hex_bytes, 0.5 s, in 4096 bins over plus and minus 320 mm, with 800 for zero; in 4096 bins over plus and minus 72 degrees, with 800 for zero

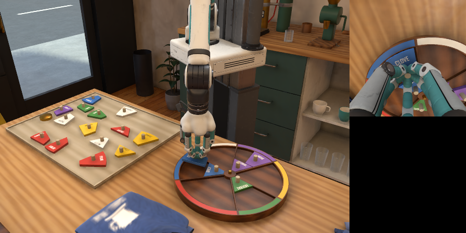R 55 575 833, 0 100 1, 92 1 -38, 7, tips 0 -12 146, 11 -4 147, 7 9 147, -7 9 147, -11 -4 146. Base. Camera 637, -1 47 88, 100 3 0

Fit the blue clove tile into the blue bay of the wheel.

80080581E83480581CFFF800800800800800800800800800800800800800800800800800800
